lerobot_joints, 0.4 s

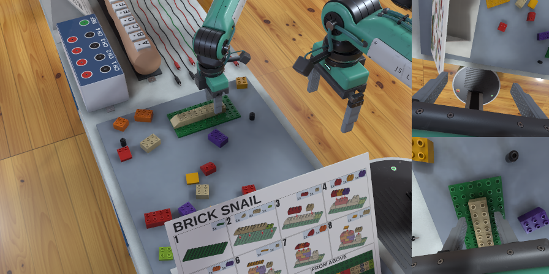R joints 107 49 -125 96 -80 68 41, 608 -327 56, -1 0 -100, 0 100 0, 49. L joints 118 25 -91 98 116 -96 75, 521 48 348, 1 0 -100, 0 -100 0, 110. Torso joints 534. Base. Camera 981 574 1020, -24 -62 -75, -92 39 -3
{"right_j1.pos": 107.3, "right_j2.pos": 48.6, "right_j3.pos": -125.0, "right_j4.pos": 95.7, "right_j5.pos": -79.7, "right_j6.pos": 68.0, "right_j7.pos": 41.2, "right_grip.pos": 44, "left_j1.pos": 117.6, "left_j2.pos": 24.6, "left_j3.pos": -91.1, "left_j4.pos": 97.8, "left_j5.pos": 115.9, "left_j6.pos": -96.4, "left_j7.pos": 74.6, "left_grip.pos": 100, "t1.pos": 533.8, "forward.pos": 0.0, "left.pos": 0.0, "turn_left.pos": 0.0}

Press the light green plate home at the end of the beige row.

{"right_j1.pos": 113.0, "right_j2.pos": 50.1, "right_j3.pos": -121.9, "right_j4.pos": 96.8, "right_j5.pos": -76.8, "right_j6.pos": 75.1, "right_j7.pos": 40.7, "right_grip.pos": 44, "left_j1.pos": 117.6, "left_j2.pos": 24.5, "left_j3.pos": -91.1, "left_j4.pos": 97.7, "left_j5.pos": 115.9, "left_j6.pos": -96.5, "left_j7.pos": 74.6, "left_grip.pos": 100, "t1.pos": 533.8, "forward.pos": -0.1, "left.pos": -0.1, "turn_left.pos": 0.0}
